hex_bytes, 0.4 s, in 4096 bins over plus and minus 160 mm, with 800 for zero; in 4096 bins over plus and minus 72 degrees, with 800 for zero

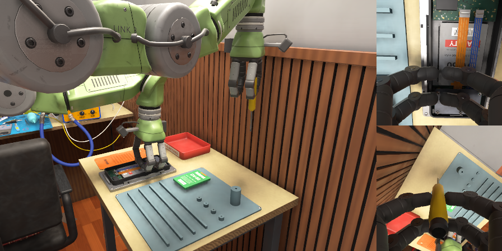R 131 157 629, 0 100 0, -38 0 -93, 11, tips 18 -14 130, 18 13 130, -18 6 129, -18 -6 129. L -112 375 693, -6 100 -4, -54 0 84, 2, tips 19 10 130, 18 -8 130, -18 -8 129, -18 8 130. Base. Camera 1218, 0 34 94, 100 0 0

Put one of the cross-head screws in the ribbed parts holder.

800800800800800800FFF80080080080080080080080080080080080078A7FE720800800800F058008008008008008008007EF800800806803800800800
